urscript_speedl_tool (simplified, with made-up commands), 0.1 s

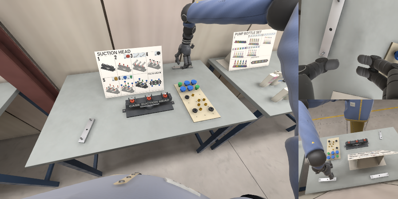R 256 501 797, 0 100 -2, 41 -1 -91, 39, tips 0 -32 159, 15 30 160, -15 30 160. Base. Camera 576, 0 76 65, 100 0 0

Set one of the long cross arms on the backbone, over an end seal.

speedl(in_tool([0.068, -0.194, 0.062, 0.03, -0.05, 0.80]), a=5)
rq_move(190)
set_thumb([0.000, 0.000, 0.000])
set_index([0.000, 0.000, 0.000])
set_middle([0.000, 0.000, 0.000])
set_base([0.000, 0.000, 0.00])
